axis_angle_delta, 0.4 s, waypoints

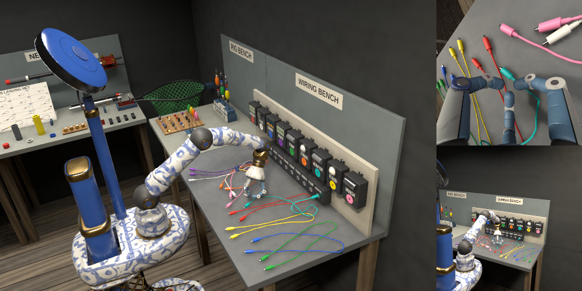R 513 -44 858, -45 -26 -85, 75 41 -52, 18, tips 0 -18 132, 14 8 132, -14 8 131. Base. Camera -45 -1334 1930, 28 83 -49, 92 -37 -10

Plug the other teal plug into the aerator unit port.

position: -0.4 -0.2 -0.4; rotation: 0.63 -0.23 0.74 0.1; gripper: 2.0; thumb: 0.0 0.0 0.1; index: 0.2 0.1 0.1; middle: -0.2 0.1 0.1
